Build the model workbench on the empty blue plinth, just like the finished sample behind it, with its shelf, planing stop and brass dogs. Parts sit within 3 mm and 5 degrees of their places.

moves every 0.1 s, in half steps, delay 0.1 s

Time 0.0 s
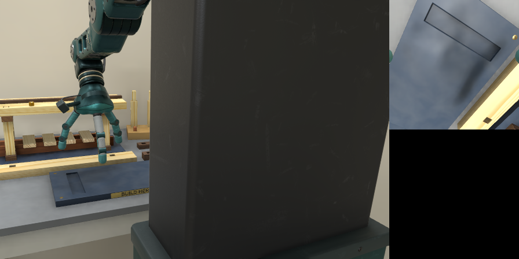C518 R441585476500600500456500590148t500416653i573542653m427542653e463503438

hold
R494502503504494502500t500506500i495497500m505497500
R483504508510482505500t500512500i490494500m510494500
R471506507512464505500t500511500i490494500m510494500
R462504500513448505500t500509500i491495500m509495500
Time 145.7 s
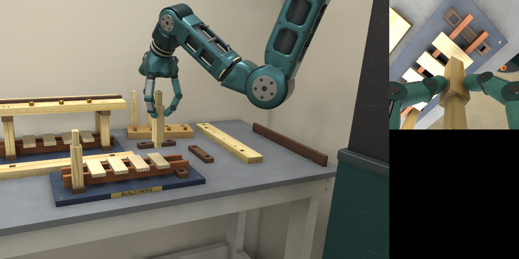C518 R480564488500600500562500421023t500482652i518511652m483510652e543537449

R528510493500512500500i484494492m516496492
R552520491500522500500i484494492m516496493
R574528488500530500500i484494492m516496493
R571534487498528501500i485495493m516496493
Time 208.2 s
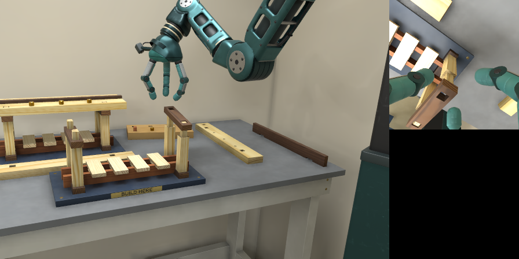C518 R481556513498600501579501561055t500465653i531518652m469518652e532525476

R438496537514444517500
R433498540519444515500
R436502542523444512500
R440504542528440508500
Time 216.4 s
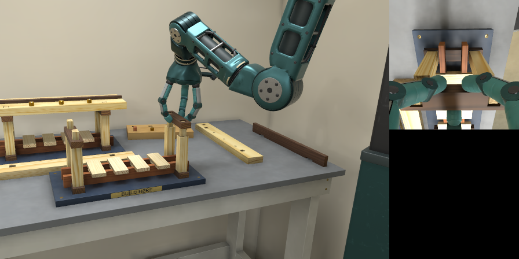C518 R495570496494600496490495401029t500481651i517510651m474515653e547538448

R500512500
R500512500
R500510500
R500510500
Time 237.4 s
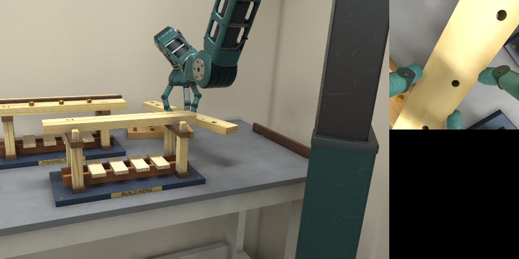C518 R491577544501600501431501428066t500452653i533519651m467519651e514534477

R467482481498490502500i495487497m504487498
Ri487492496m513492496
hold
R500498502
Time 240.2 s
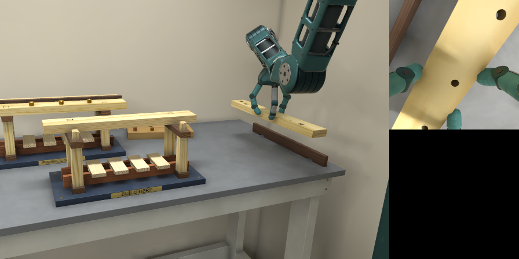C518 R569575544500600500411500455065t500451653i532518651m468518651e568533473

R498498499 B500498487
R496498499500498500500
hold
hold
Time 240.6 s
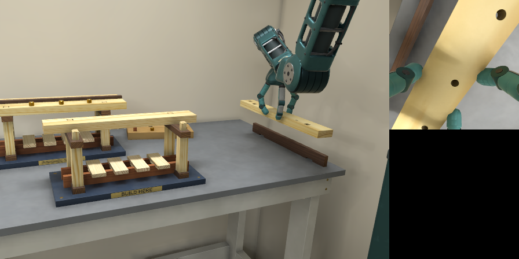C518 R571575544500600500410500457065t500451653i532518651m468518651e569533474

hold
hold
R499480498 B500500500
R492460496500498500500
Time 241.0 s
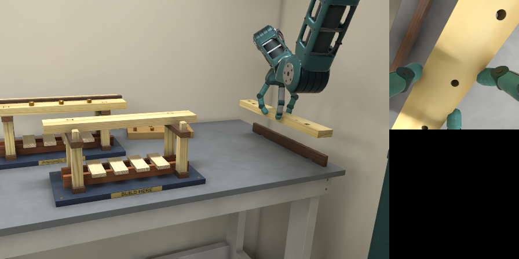C518 R571573544500600500410500457065t500451653i532518651m468518651e569533474

R474440483500490500500
R453434465500480500500
R427448444500468500500
R406466432500460500500
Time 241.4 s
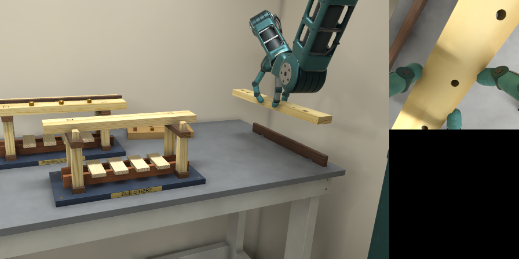C518 R562562538499600501417500445064t500451653i532518651m468518651e566534472

R395482423500456500500
R393490423500454500500
R392494422500454500500
R392494422500454500500
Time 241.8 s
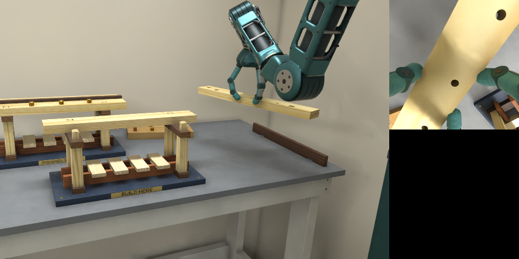C518 R540559522500600501438501421064t500451653i532518651m468518651e561536461

R393494423498454501500
R393494423498454501500
R392494422500454500500
R390494422501454502500
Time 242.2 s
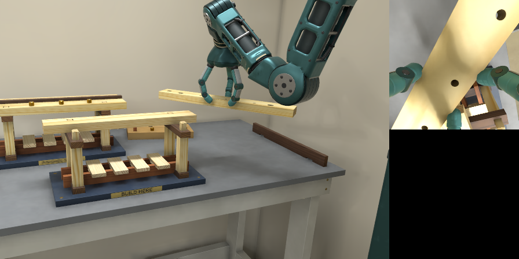C518 R518558506500600501467502406064t500451653i532518651m468518651e556537455

R390494422499454503500
R391494424498454501500
R391494424500454500500
R393494423500454500500
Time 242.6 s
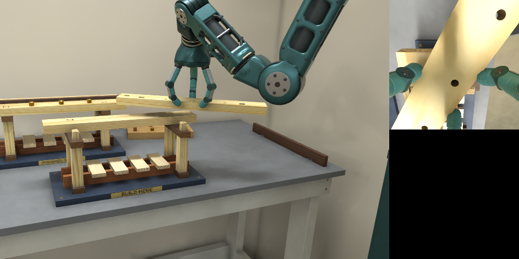C518 R496557490500600502499502400064t500451653i532518651m468518651e548535452

R390494422501454502500
R393492423499454503500
R404492430500460500500
R420496442500466500500
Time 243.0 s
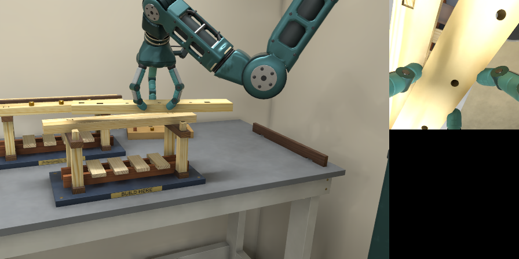C518 R474555475501600502531502405064t500451653i532518651m468518651e536530447

R446508463501478502500
R470522480499488503500
R489526493499494503500
R499524498
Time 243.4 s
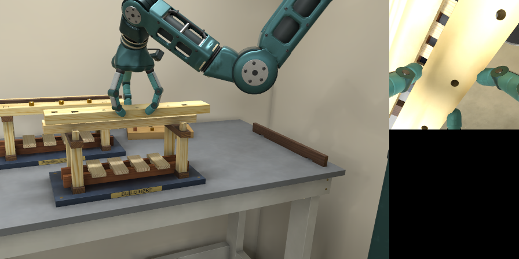C518 R466559469500600502542502409064t500451653i532518651m468518651e534529445

hold
R500504500
hold
hold
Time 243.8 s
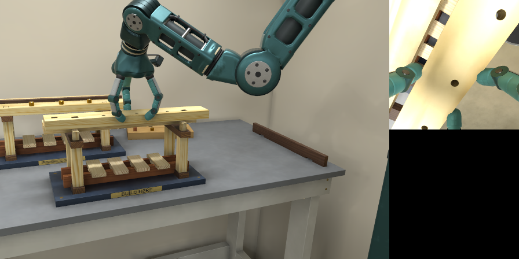C518 R466561469500600502542502409064t500451653i532518651m468518651e535529445

hold
hold
hold
R501498502
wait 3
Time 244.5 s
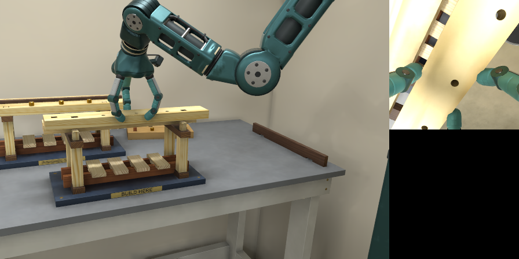C518 R466561469499600502542502409064t500451653i532518651m468518651e535529446

R500500500
R500504500503500501500
R500508500
R502508499
R502504499
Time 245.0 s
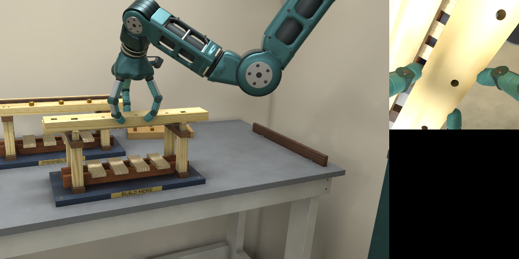C518 R466563469499600503542503409064t500451653i532518651m468518651e535530445

R500502500
R500502500
R500504500
R502506499
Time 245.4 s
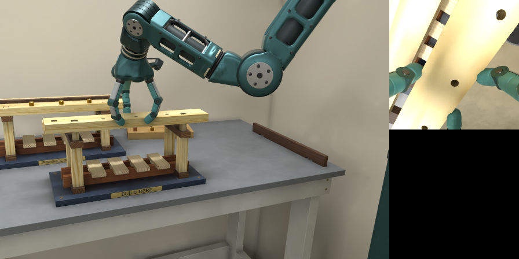C518 R466564469499600503542503409064t500451653i532518651m468518651e536530445

R500506500
R500508500
R500510500
R502510499
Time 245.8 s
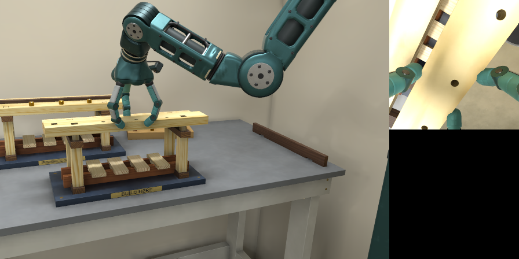C518 R466566469499600503542503409064t500451653i532518651m468518651e536530445

R502510499
R500510500
R500510500
R500506500
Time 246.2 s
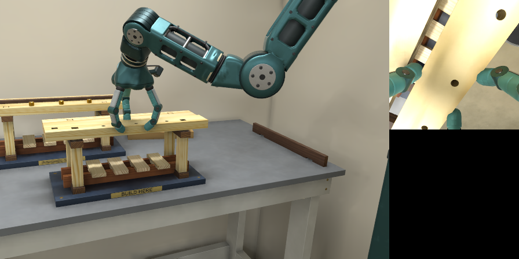C518 R466568469499600503542503409064t500451653i532518651m468518651e537531445

R500504500
hold
hold
R502500499t500515498i492494498m508495498
Rt500505499i497498499m503498499
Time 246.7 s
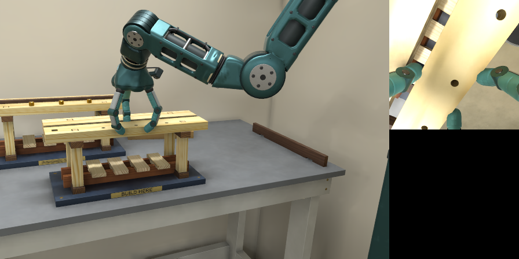C518 R466569469499600503542503409065t500450653i532518651m468518651e537531445

Rt500499500i501500500m499500500
Rt500499500i501501500m499501500
Rt500499500i502501500m498501500
Ri502501500m498501500
hold
Ri501501500
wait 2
R500482500
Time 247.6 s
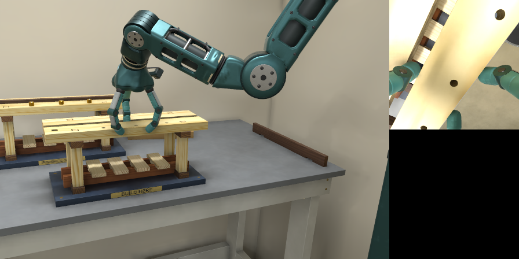C518 R466569469499600503542503409071t500448653i534520651m466520651e537531445

R501464504500502500500i499500502m500500502
R508458518500506500500i495497502m505497502
R519464540500512500500i491495501m509495501
R533478569500520500500t500505499i496498499m504498499
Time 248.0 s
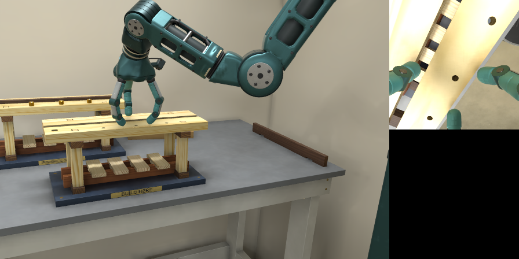C518 R468561473499600503538503407065t500448653i531518653m469518653e536530447

R546492595498528501500t500513498i490494496m510494496
R553500611497534499500t500504500i497498500m503498500
R555500617497536499500t500506501
R555500617500534500500t500507501
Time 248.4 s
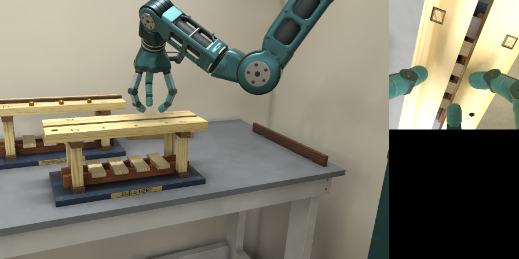C518 R479560495499600501516501401051t500456652i525514652m475514652e538530455

R556500614500534500500t500512500
R562502612500536500500t500512500
R569506608500536500500t500504499i493496498m507496498
R578512603500536500500t500501500i501500500m500500501
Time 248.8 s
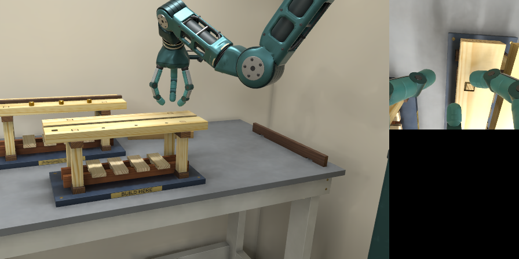C518 R491561518499600500491500400042t500469652i524514652m476514652e541529465

R585516594500538500500t500502500i501501500m499501500
R593522585501538497500
R597524578501538497500m498501500
R603528571500536500500
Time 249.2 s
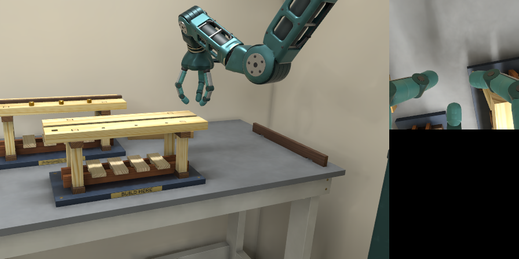C518 R510565536500600500464500407042t500471652i525514652m475514652e546528473

R606530566500536500500
R610532561502536499500
R611532556502534499500
R613536549501534497500
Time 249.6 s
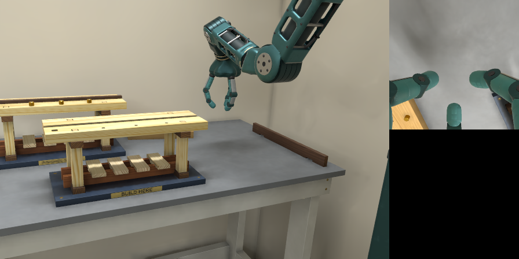C518 R533572549499600500441499419042t500471652i525515652m475515652e555528479

R614536545499534498500
R615538542500534500500
R616538540502534499500
R619540535501532497500
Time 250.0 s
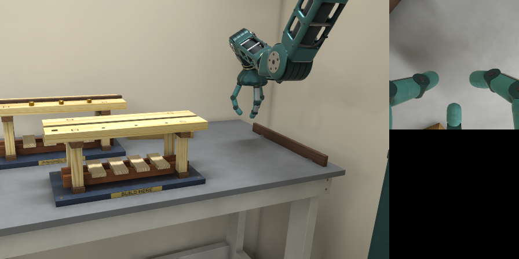C518 R557580558499600500423499436042t500471652i525515652m475515652e563527484

R616540534501532497500
R606536528502528499500
R594532524502526499500
R569524517500518500500
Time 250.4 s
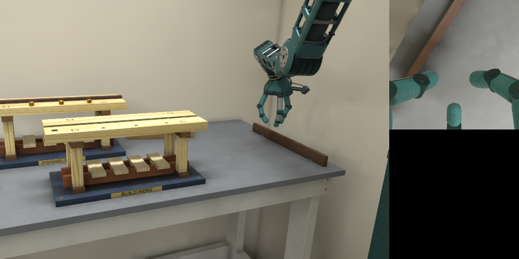C518 R580588564499600500412499453042t500471652i525515652m475515652e571524491

R544514513499512498500
R521506506501506497500
hold
hold
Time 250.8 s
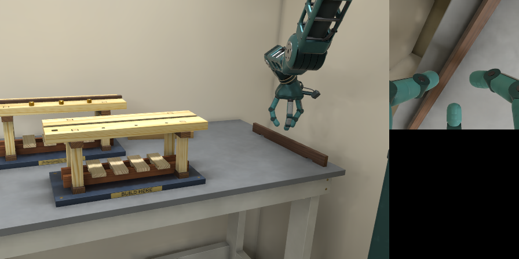C518 R586590566500600500409500458042t500471652i525515652m475515652e573522493

R499500498500500500500
R499502498
R500514500
R498528501
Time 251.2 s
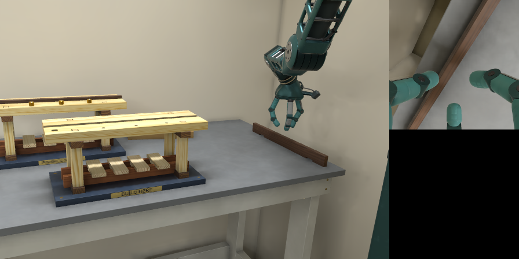C518 R586591566500600500409500458042t500471652i525515652m475515652e573522494

R497538499
R497542499
R498538501
R499528503t500503500i498499500m502499500
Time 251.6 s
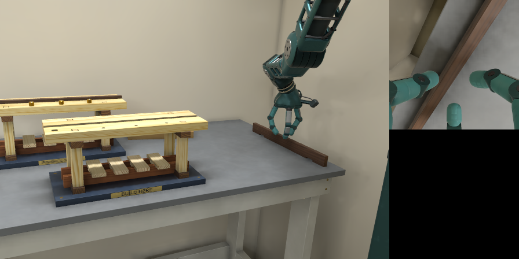C518 R585599566500600500409500458042t500471652i525515652m475515652e573520496

R500516500t500505500i496498500m504498500
hold
Rt500505500i496498500m504498500
Rt500505500i496498500m504498500
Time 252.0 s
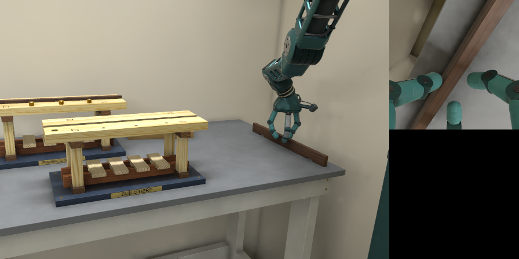C518 R585601566500600500409500458033t500476652i522513652m478513652e573519497

Rt500505500i496498500m504498500
Rt500505500i496498500m504498500
Rt500505500i496498500m504498500
Rt500503500i496498500m504498500
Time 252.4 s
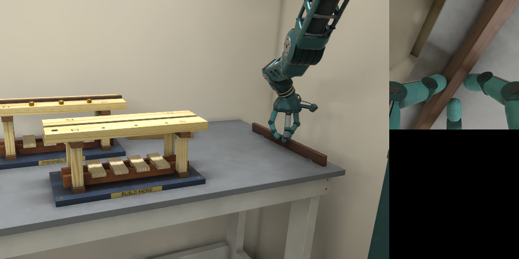C518 R585601566500600500409500458022t500481653i517510653m483510653e573519497

Rt500499500i496498500m504497500
Ri495497500m505497500
Rt500500499m505497499
Ri495497499m505497499
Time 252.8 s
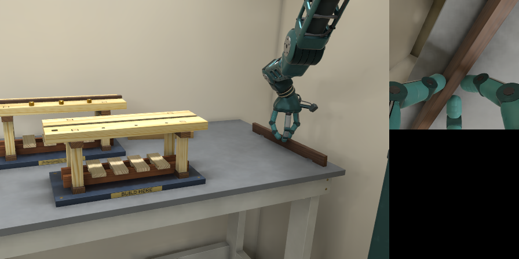C518 R585601566500600500409500458018t500479653i513508653m487508653e573519497

Ri495497499m505497499
Ri495497500m502499500
Ri495497500m499500500
Ri495497500
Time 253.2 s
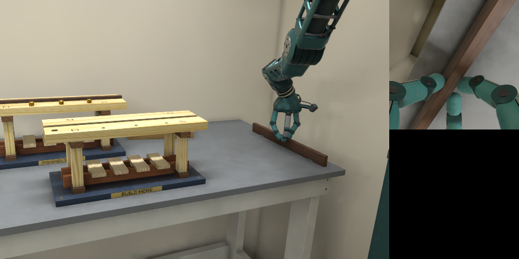C518 R585601566500600500409500458014t500478653i510506654m489507653e573519497

Rt500502499i494496499
Rt500505498i494497496m506497497
Rt500509496i490494493m510494495
Rt500513495i487492491m514492493
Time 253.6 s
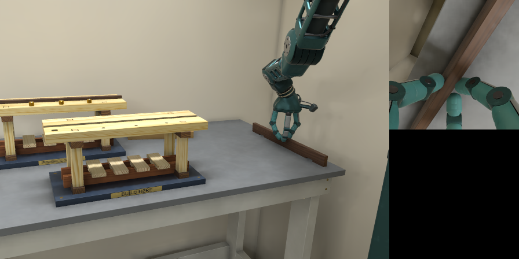C518 R585601566500600500409500458010t500478653i507504653m491505651e573519497

R500500500m510494495
Ri489494493m508495495
Rm507496496
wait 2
Ri490493494
Ri491493494m507495496
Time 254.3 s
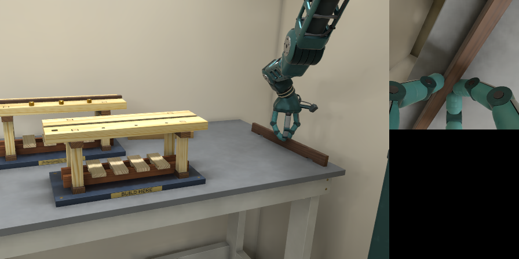C518 R585601566500600500409500458008t500478653i506504652m493504651e573519497

R499500498i491493494m507495496
Ri491493494m507495496
Ri491493494m507495496
Ri491493494m507495496
Ri491492494m507495496
R498490501t500513494i492492494m507495496
